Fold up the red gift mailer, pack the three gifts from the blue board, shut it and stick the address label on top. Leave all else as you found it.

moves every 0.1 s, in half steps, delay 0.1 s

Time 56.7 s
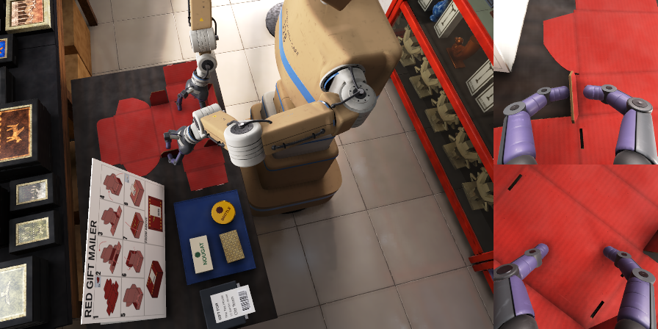C567 R464792425470588463422500563076t500454646i500546646e478697495 L448787383438578496478487597015t500517630i500485631e514696349

Lt500496500i500505500
Lt500496500i500505500
Lt500496500i500505500
L502498501t500496500i500505499
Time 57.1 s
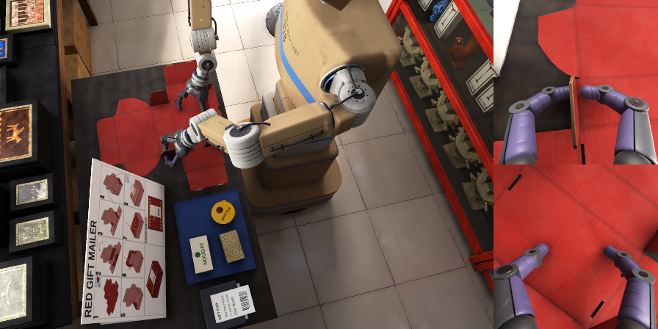C567 R464792425470588463422500563076t500454646i500546646e478696495 L445792383437578496478487597006t500513630i500491631e514700350

Lt500496500i500500499
Ri500499502 Lt500501500i500501499
Lt500498498i500506497
Lt500496497i500511494
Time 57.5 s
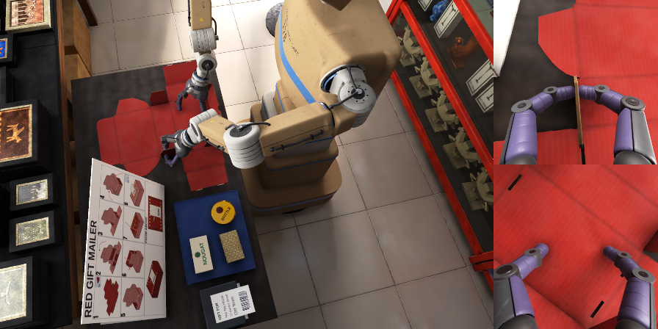C567 R464792425470588463422500563076t500454646i500546646e478696495 L445792383437578496478487597001t500510630i500492631e514700350

Lt500493495i500513492
Li500511493
L504494502t500493496i500512493
L505490503
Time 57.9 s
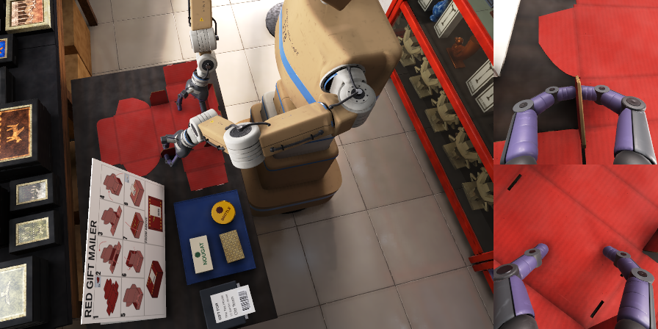C567 R464792425469588464422499563076t500453646i500546647e478696494 L445792383437578496478487597000t500509629i500494630e514701350

L509484505501500503500
Ri500499501 L513478505500500504500
Rt500501500 L517474507499500506500
L521474507497500505500
